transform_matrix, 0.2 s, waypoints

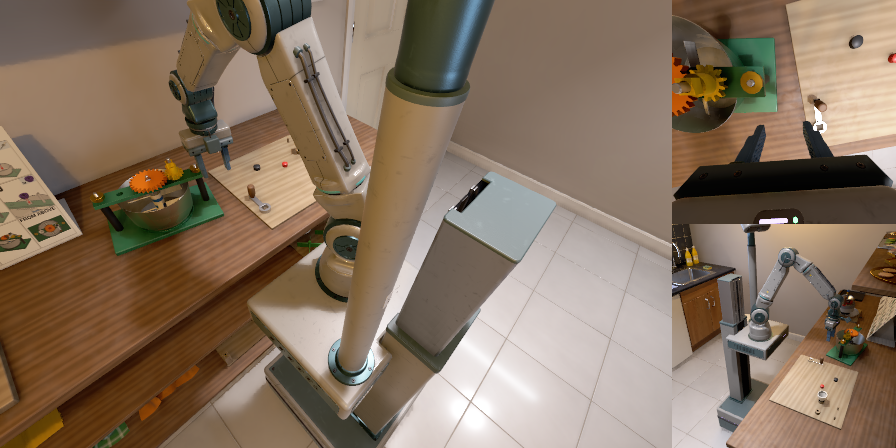R 504 61 161, 1 0 -100, -15 -99 0, 53. Base. Camera -166 336 678, 43 -52 -74, -72 -69 6
matrix: 0.989 -0.151 0.009 0.504 -0.151 -0.989 -0.002 0.061 0.009 0.001 -1.000 0.161; gripper: 0.053
base: 0.000 0.000 0.000

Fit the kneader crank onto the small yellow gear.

matrix: 0.978 -0.209 0.009 0.472 -0.209 -0.978 -0.002 0.031 0.009 0.000 -1.000 0.127
